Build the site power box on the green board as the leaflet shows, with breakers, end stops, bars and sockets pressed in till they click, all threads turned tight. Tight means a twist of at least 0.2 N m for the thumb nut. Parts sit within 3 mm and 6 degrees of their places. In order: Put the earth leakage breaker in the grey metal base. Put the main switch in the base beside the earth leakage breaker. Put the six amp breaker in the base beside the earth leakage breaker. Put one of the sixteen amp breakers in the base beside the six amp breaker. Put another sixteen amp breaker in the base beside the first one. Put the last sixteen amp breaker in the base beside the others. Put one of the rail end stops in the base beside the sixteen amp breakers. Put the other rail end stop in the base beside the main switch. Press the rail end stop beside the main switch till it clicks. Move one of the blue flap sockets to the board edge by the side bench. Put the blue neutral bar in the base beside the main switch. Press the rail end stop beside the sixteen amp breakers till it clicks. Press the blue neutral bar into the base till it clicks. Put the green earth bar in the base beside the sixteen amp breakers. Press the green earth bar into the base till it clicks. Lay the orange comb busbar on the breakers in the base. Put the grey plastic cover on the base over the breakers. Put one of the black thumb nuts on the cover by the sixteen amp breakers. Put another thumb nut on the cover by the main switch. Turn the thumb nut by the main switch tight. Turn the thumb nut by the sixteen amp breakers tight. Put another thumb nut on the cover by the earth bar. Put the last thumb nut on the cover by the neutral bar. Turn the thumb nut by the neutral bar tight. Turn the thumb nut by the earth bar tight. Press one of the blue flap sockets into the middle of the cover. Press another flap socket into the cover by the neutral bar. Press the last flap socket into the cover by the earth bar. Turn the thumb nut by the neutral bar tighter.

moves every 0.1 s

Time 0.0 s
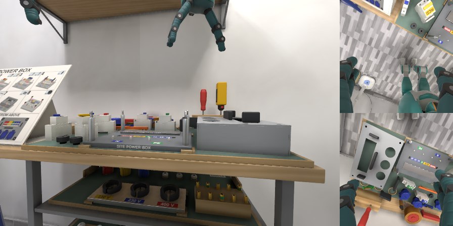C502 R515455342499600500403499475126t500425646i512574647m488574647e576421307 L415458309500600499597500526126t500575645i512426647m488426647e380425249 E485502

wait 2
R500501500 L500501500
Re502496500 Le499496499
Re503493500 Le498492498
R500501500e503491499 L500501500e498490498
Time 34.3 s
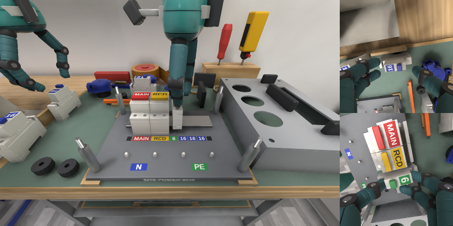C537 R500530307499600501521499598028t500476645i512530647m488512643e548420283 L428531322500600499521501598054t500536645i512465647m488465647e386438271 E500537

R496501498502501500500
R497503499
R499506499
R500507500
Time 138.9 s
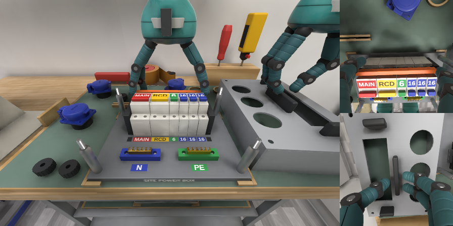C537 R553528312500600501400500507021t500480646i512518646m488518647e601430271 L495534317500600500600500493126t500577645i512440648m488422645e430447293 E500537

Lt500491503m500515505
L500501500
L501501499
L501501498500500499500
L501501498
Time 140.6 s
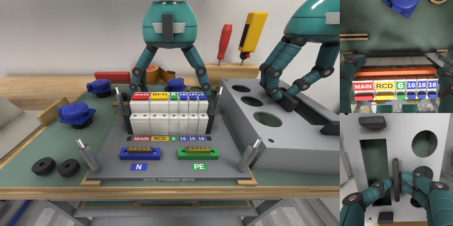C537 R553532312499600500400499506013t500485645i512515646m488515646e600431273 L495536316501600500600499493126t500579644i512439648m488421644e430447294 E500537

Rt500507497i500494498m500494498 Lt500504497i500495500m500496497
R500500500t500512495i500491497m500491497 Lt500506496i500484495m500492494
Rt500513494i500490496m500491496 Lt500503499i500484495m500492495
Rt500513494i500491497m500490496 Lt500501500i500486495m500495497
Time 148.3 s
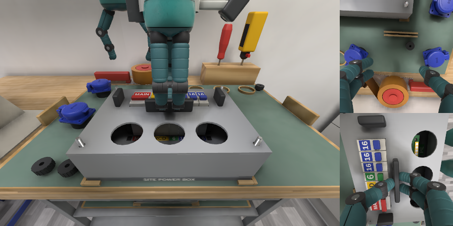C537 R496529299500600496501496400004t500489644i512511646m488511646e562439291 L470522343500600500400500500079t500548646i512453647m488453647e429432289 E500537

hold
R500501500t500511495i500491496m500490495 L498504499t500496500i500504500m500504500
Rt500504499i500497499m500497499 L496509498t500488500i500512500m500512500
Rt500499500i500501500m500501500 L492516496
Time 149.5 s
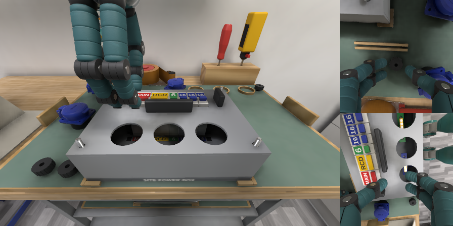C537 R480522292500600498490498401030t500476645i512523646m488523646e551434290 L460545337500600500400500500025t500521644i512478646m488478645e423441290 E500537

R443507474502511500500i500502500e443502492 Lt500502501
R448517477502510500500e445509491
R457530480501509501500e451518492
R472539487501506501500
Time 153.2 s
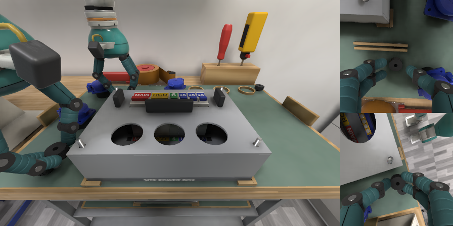C537 R457535282500600501472501404016t500483645i512516646m488517646e522443286 L460545337500600500400500500032t500525646i512476646m488476646e423441291 E500537

R523454513500511500500t500508497i500494498m500493498e530467501
R537457520499517500500t500508497e542468502
R548466524499523499500t500509496i500493497m500492497e550473502
R553477528500525500500e551479500
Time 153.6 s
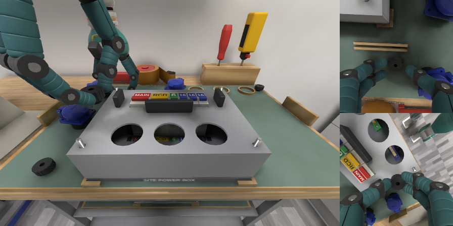C537 R475518291500600501445500416015t500484645i512516646m488517646e539429286 L460545337500600500400500500032t500525646i512476646m488476646e423441290 E500537

R555489529499526500500t500510496m500491497e551487500
R555496529499527500500i500493498e547492498
R556499529500527499500
R555500528500526499500
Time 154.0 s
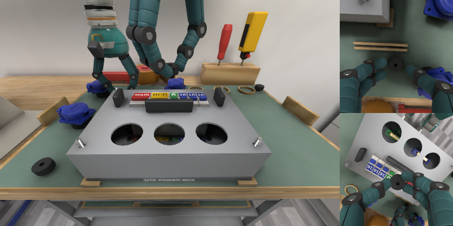C537 R500516304499600500417499445015t500484645i512516646m488517646e561425285 L460545337500600500400500500032t500525646i512476646m488476646e423441290 E500537

R555504528500526500500e540500493
R551512526500524500500
R544518523500521499500
R532519517500515499500
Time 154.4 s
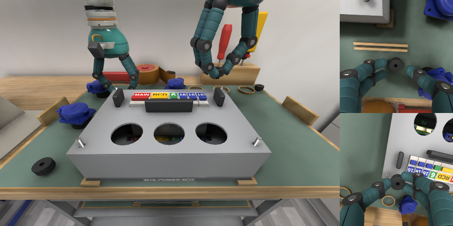C537 R521522315499600500403499477015t500484645i512516646m488517646e577427283 L460545337500600500400500500032t500525646i512476646m488476646e423441291 E500537

R519515510500509500500
R508507504500504500500
R502502501
R500500500
hold
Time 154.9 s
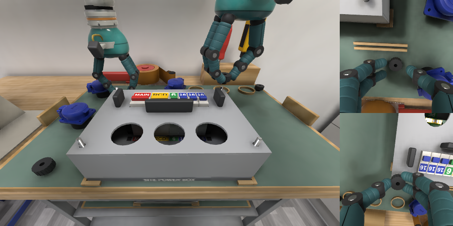C537 R524525317499600500402499482015t500484645i512516646m488517646e580430283 L460545337500600500400500500032t500525646i512476646m488476646e423441291 E500537

R500500500501500500500
R500502500502500501500
R500503499503500502500
R501504499e501497498
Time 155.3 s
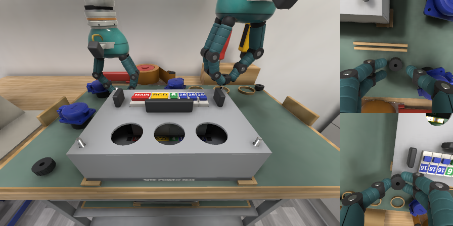C537 R524525317498600502402499482015t500484645i512516646m488517646e581430283 L460545337500600500400500500032t500525646i512476646m488476646e423441291 E500537

R500503500
R499504500
R500506500
R500506500
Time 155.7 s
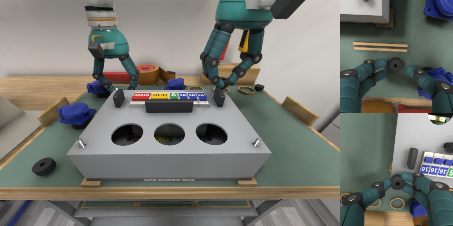C537 R524528316497600503402498482015t500484645i512516646m488517646e580430283 L460545337500600500400500500032t500525646i512476646m488476646e423441290 E500537

R500505500
R500505500
R500505500
R500504500
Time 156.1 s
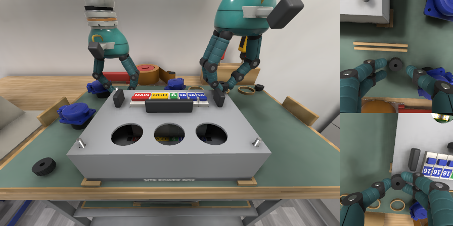C537 R524530317497600503402498482014t500484645i512516646m488516646e580431284 L460545337500600500400500500032t500525646i512476646m488476646e423441290 E500537

hold
hold
L500505500499500500500
L500509500t500497500i500504500m500504500
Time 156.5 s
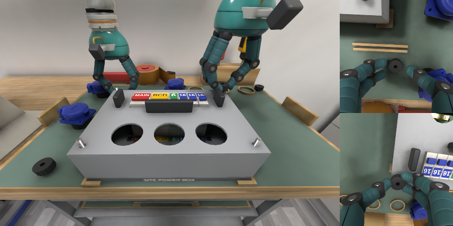C537 R524530317497600503402498482014t500484645i512516646m488516646e580431284 L460547337500600499400500500032t500525646i512476646m488476646e423442291 E500537

L500510500t500496499i500502500m500502500
L499508501t500497500i500503500m500503500
L499505500t500496499i500502500
Lt500493498i500505499m500505499
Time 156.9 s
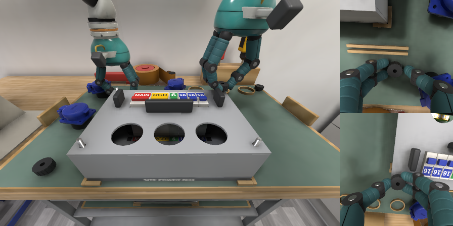C537 R524530317497600503402498482014t500484645i512516646m488516646e580431284 L459549337500600499400500500025t500521645i512479646m488479646e424444292 E500537

Lt500501500i500501500m500501500
Lt500498500i500503500m500503500
Lt500498501i500504500m500503500
Lm500504501
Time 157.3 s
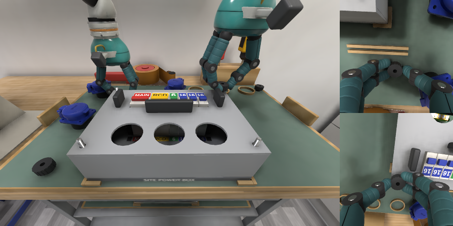C537 R524530317497600503402498482014t500484645i512516646m488516646e580431284 L459549337500600499400500500019t500518645i512482646m488482646e424444292 E500537

Lt500496500i500504500m500504500
Lt500499500i500500501m500499500
L500501501t500496499i500503499m500502499
Lt500492497i500506498m500505498
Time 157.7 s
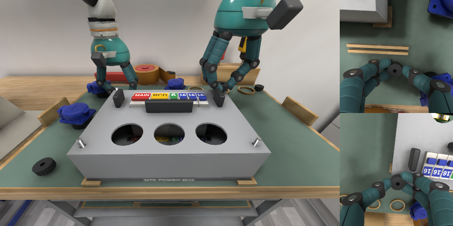C537 R524530317497600503402498482014t500484645i512516646m488516646e580431284 L459549337500600499400500500018t500517646i512483647m488482647e424444292 E500537

Lt500489495i500509496m500509497
Lt500490496i500508497m500508497
Li500509497m500509497
hold
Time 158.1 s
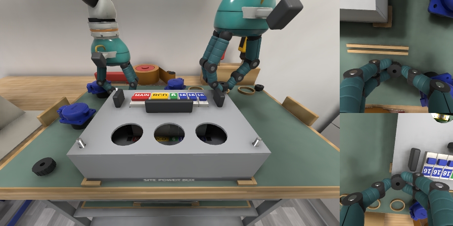C537 R524530317497600503402498482014t500484645i512516646m488516646e580431284 L459550337500600499400500500015t500516645i512484646m488484646e424444292 E500537

hold
L500495500
L500487500
L501474499499502500500
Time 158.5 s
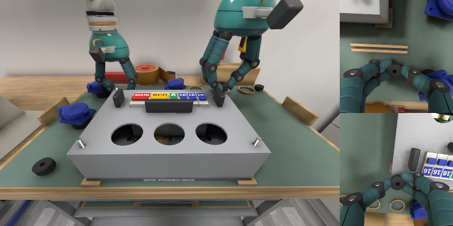C537 R524530317497600503402498482014t500484645i512516646m488516646e580431284 L459546337500600499400500500014t500516645i512484646m488484646e423442291 E500537

L501463498499505500500
L501460495500513500500
L503463491500523500500
L505474488500532499500
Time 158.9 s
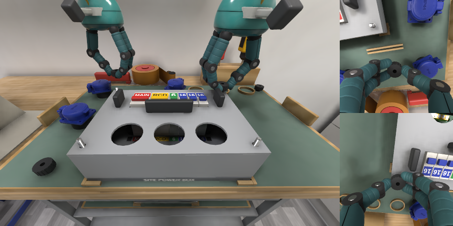C537 R524530317497600503402498482014t500484645i512516646m488516646e580431284 L461529334500600499404500526014t500516645i512484646m488484646e419433287 E500537

L505485486499539499500e490491493
L505494484499541499500
L506498484499541498500
L505500484499542499500
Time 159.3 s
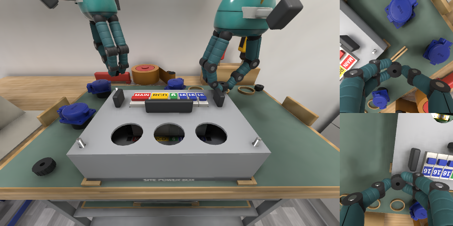C537 R524530317497600503402498482014t500484645i512516646m488516646e580431284 L463526327502600497438503578014t500516645i512484646m488484646e414431285 E500537

L506501484499542499500
L506501485499541499500
L506500485498541499500
L505500486498539499500
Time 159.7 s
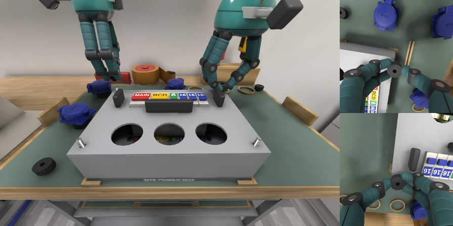C537 R524530317497600503402498482014t500484645i512516646m488516646e580431284 L466526320501600494496506600014t500516645i512484646m488484646e412433285 E500537

Rm500493498 L504501487499534500500e499500500
L504500491500524500500
L503500494500515500500
L501500498499507500500
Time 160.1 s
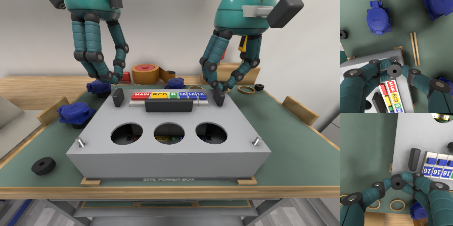C537 R524529317497600503402498482014t500484645i512516646m488516646e580431284 L467526316499600494528506596014t500516645i512484646m488484646e411433285 E500537

L500500500499502500500
hold
L500500500
hold
L500502501501500499500
L500503501502500498500
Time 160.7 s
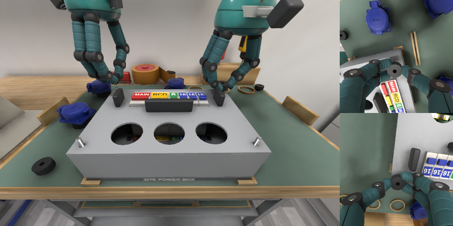C537 R524530317497600503402498482014t500484645i512516646m488516646e580431284 L467526316499600494529506596014t500516645i512484646m488484646e411434285 E500537

L500504501
L500504501
L500505500
L500505500
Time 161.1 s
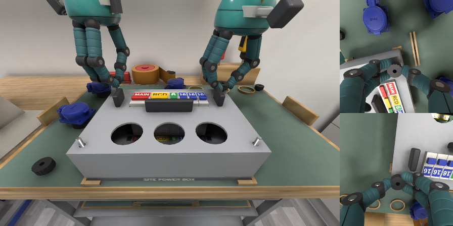C537 R524530317497600503402498482014t500484645i512516646m488516646e580431284 L467528316500600495529504596014t500516645i512484646m488484646e411434285 E500537

L500506500
L500506500
L500506500
L500506501
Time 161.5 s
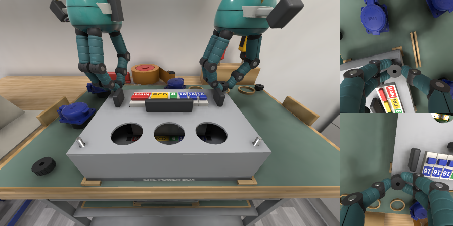C537 R524530317497600503402498482014t500484645i512516646m488516646e580431284 L467531316501600495529504596014t500516645i512484646m488484646e411436285 E500537

hold
L500502500
hold
hold
R500502499500524500500t500511496i500491497m500492498e494494499 L501502500500525500500t500489496i500509497m500509497
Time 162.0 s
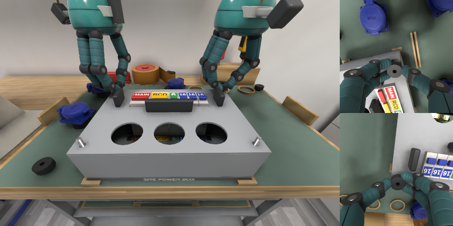C537 R524530317497600503401498487014t500484645i512516646m488516646e580431284 L467531317500600495534504594014t500516645i512484646m488484646e411436286 E500537

R500501498500549500500m500491498 L502501500500550500500m500510497
R500501498500558500500t500512495e485487498 L502501499500558500500
R500502499500559500500m500491497 L502502499500559500500
R500501499500559500500e481486498 L501502498500559500500
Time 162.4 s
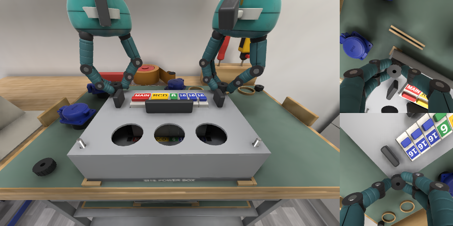C537 R524530316500600504426498567014t500484645i512515646m488516647e574426283 L468531316497600496593504535014t500515645i512484646m488484646e410440287 E500537

R499501499500559500500t500509497i500493498m500493498 L501501498499559500500t500492497i500507497m500508497e499505502
R499502499500559500500t500503499i500498499m500498499 L500502498499559500500t500497499i500503499m500503499
R500501500500555500500t500499500i500501500m500501500e482491498 L500502498500555500500t500501500i500499500m500499500
R500501500500533500500t500498500i500502500m500502500 L500501499500534500500t500502500i500498500m500498500
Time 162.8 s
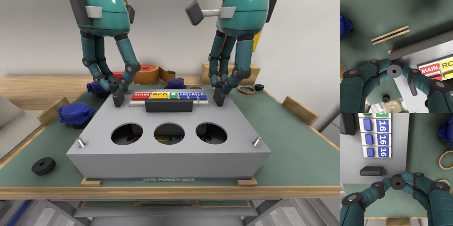C537 R523530316502600502493498600016t500484645i512516646m488517647e566421282 L468531316495600499592504462016t500516645i512483646m488483646e409442287 E500537

R501501500500511500500t500496500i500503500m500503500 L500501500500512500500t500503500i500497500m500497500
R501501500i500503500m500503500 Lt500503500i500497500m500497500
Rt500498500 Lm500497500
R500499500 L500499500
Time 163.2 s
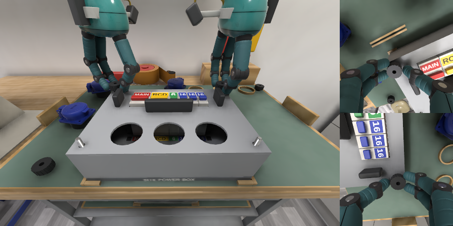C537 R524530316503600502503498600023t500480645i512520646m488520647e565420282 L468531316495600499588504452022t500520645i512480646m488480646e409442287 E500537

R500493500499497502500 L499492500500498497500t500501500m500499500
R500487501498492503500e522504498 L499486500500492495500t500501500
R500488501498474502500t500499500m500501500 L500488500501473497500t500502500
R501494501499456501500t500503501i500497501m500495500 L500494500500455499500t500497500i500504500m500504500e502490497
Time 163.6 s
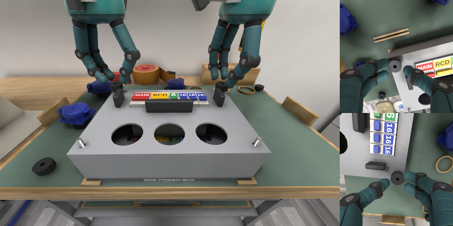C537 R524526316499600500475499597023t500480645i512520646m488521647e572422282 L468527316500600500598500479024t500521645i512480646m488479646e406440285 E500537

R501498500499449500500i500496501 L500499501500447500500e505491499
R500500500500448500500t500504501m500494500 L500500502500445500500i500504500m500504500
R500501501500448500500t500501499i500498499m500498499e510511503 L499501500500446500500t500497500i500504500m500505500e505492499
R501500501500447500500t500506498i500495498m500495498 L499500501500446500500i500502499m500502499
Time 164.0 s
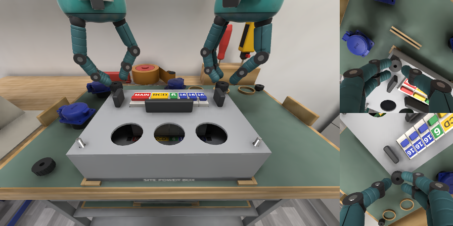C537 R524525316499600500418499558015t500483646i512517647m488515647e578427283 L467527316500600500587500549016t500517645i512484646m488483646e408436284 E500537

R500500501500447500500t500503499i500497499m500498499e508510502 L500500501500445500500i500502500m500502500
R500501501500448500500t500507498i500494499m500495499 L499501500500445500500t500498499i500502499m500502499
R500500501500448500500t500510497i500492498m500493498e506509502 L499500500500446500500t500493498i500505499m500505499e506489498
R500501501500447500500t500510496i500492497m500492497 L499500500500445500500t500499500i500501500m500501500
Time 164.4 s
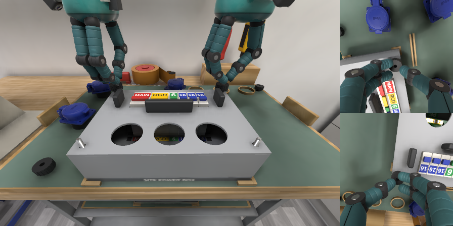C537 R524525317499600500404499472000t500492643i512509645m488509645e581432284 L467527316499600500512500599008t500513644i512488645m488487645e410432284 E500537

R499500501500447500500t500495502i500503501m500503501 L499500500500446500500t500496499i500503499m500503499
R499500501500447500500e504508502 L499500500500446500500t500503502i500498501m500498501
R499501501501448500500m500507503 L499500500500446500500
R499500500501448500500e503507501 L499500500500445500500e510487497
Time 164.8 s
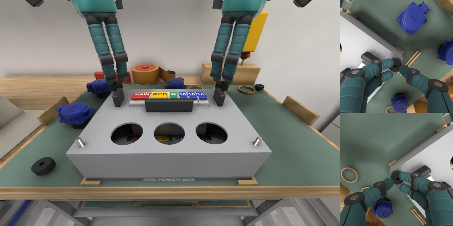C537 R524525317499600501454500411010t500486645i512513646m488513646e584436285 L467526316499600500435500576010t500514645i512487646m488487646e413428283 E500537

R499500500500447500500 L499500499500445500500
R499500500500447500500e502507501 L500500499500445500500
R499501499500448499500 L500504499500446500500
R498501500500447500500 L500506499500450500500
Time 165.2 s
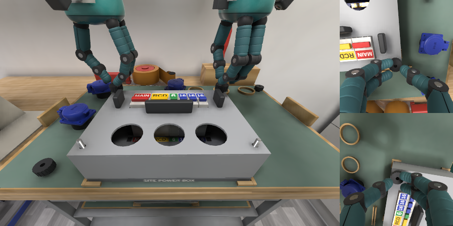C537 R523525317499600501522501402011t500485645i512513646m488514647e585440285 L467527316499600500401499513011t500515646i512486646m488486646e419423281 E500537

R499504500500447500500e503509502 L499508499500469500500
R499506500500451500500e501506502 L500506500500493500500
R499507499500470500500 L500505500500522500500
R500507500500494500500 L499504501500544500500i500499501
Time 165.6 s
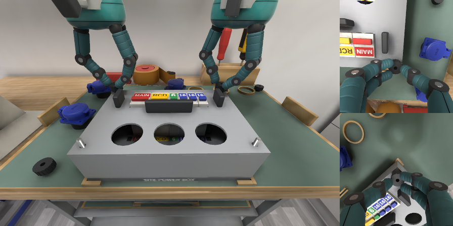C537 R523527317499600500578501437011t500486645i512514646m488514647e586443286 L467529316499600500400499508012t500515646i512487646m488486646e420423282 E500537

R500505501500522500500 L500504501500554500500
R501504501500544500500i500500501e498496500 L500504501499557500500i500499501m500500501
R501504501500554500500e497493500 L500504501499558500500
R501504500500557500500e497494500 L500504501500558500500e492512503
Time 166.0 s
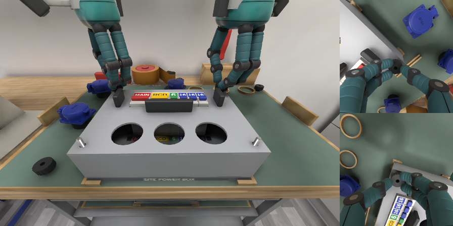C537 R523527317500600501525501403012t500485645i512514646m488515647e585441286 L467529316500600500439500580012t500515646i512486646m488486647e415428284 E500537

R501504500500558500500t500499500e497494499 L501504501500557500500
R501503500500558501500m500499500e496493499 L501504501500557501500i500499501
R501503500499557501500i500501501 L501504500500557500500
R501503500499557500500t500500501e496493499 L501504500500558500500i500499501
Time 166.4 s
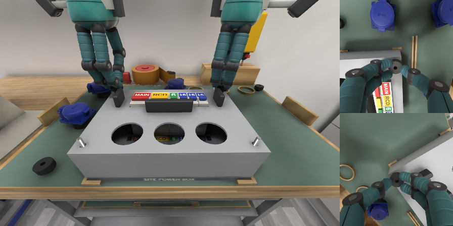C537 R524528317499600500443500418012t500484645i512513646m488514647e584438286 L467529316500600500520500598012t500515646i512486647m488486647e411433285 E500537

R502503500500557500500t500501501i500502502 L501504500500557500500
R502503500500557500500i500503502e494491499 L501504500500557500500i500499501
R501503499500557500500 L501504500500557500500
R501503499500557500500t500502500e493491499 L500504499500557500500e495509502
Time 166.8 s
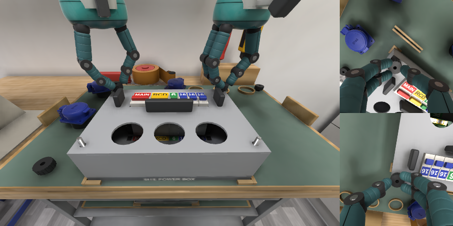C537 R524527317500600501401500488014t500484646i512514647m488515647e582434285 L468529316500600500587500550013t500515646i512485647m488486647e409437285 E500537

R501503499500557500500 L500504499500558500500e496507501
R501503499499557500500t500502499 L500504499500557500500t500500499e496509501
R500503499499558500500t500502499 L500504499500557500500e495510501
R500503499500557500500m500498500 L499504499500557500500e495510501
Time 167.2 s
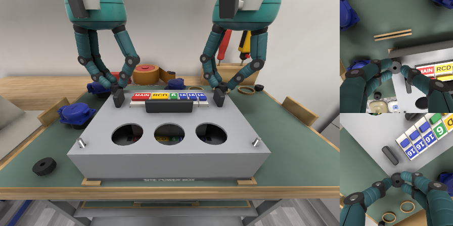C537 R524528316500600500425500567014t500484646i512516648m488515647e578430284 L468529316500600500595500468013t500515645i512485647m488486647e407440285 E500537

R500503499500557500500i500500499 L499504499499558500500e496509501
R500503499500557500500i500499499 L500504500499558500500i500501500e496509501
R500503500500557500500t500502499m500497499e486488498 L500504500500557500500t500499501e496509501
R500502500499557500500i500498499 L499504499500557500500e496508501
